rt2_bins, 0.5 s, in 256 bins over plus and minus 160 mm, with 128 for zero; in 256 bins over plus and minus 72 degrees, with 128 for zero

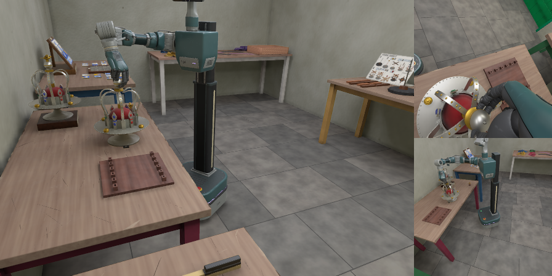R 582 -33 1023, -2 -38 -93, 4 93 -38, 30, tips 15 24 124, 24 69 125, 6 70 125, -10 40 61, -21 40 55. Base. Camera 1420 993 1308, -77 -49 -40, -55 84 3

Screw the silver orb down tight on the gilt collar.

0 130 127 128 127 127 27 215 128 128 128 128 128 128 128 128 128 128 129 126 128 129 126 128 128 128
